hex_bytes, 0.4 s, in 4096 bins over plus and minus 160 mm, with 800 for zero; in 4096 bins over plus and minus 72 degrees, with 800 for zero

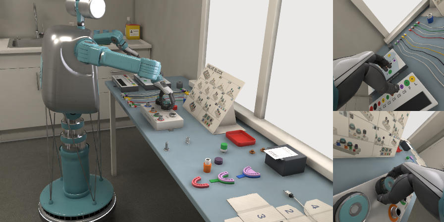R 20 639 1745, 0 100 1, 75 0 -67, 52, tips 17 13 125, 24 80 126, 7 80 125. L -209 551 2252, 0 100 0, -93 0 -37, 54, tips 15 -12 124, 24 -81 125, 6 -81 125. Base. Camera 716, 1 36 93, 100 -3 0

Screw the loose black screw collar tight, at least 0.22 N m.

7F57FF8017FF7FA8B19B77FA7EF802800800800800800800800800800800800800704800800800800800800800800800800800800
